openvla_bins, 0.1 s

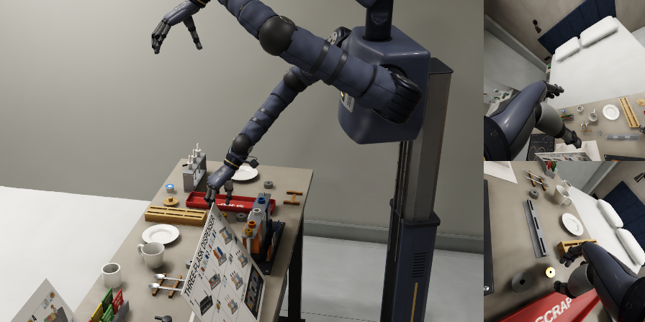R -75 150 2236, 2 90 44, -85 25 -47, 38, tips 15 20 124, 24 73 126, 7 73 126, -10 40 66, -22 40 59. L -179 -322 1787, 2 89 45, 99 -7 11, 96, tips 15 12 123, 21 -106 124, 4 -106 125, -13 -107 122, -28 -104 102. Base. Camera 1183, -2 -89 -45

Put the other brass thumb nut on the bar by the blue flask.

129 133 127 128 128 128 100 128 128 128 128 128 128 128 128 128 128 128 128 128 128 128 128 128 128 128 128 128 255 128 128 128 128 128 128 128 128 128 128 128 128 128 128 128 128 128 128
